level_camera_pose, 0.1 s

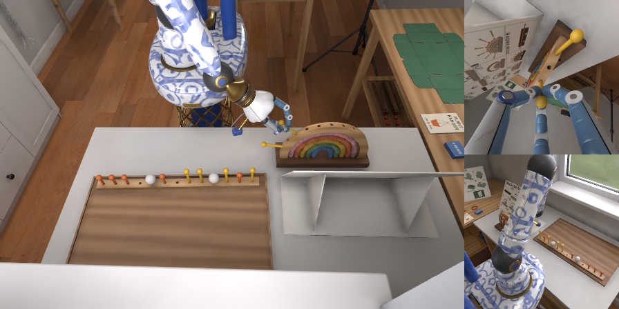R 121 662 584, 70 71 -1, 1 1 100, 3, tips 0 -10 146, 9 4 146, -8 4 146. Base. Camera 836, -4 81 59, 100 4 0
R530666396570571499501501600003t500500500i500500500m500500500 B500500500

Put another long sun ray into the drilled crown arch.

R531667396570571498501501600000t500507497i491494495m510496494
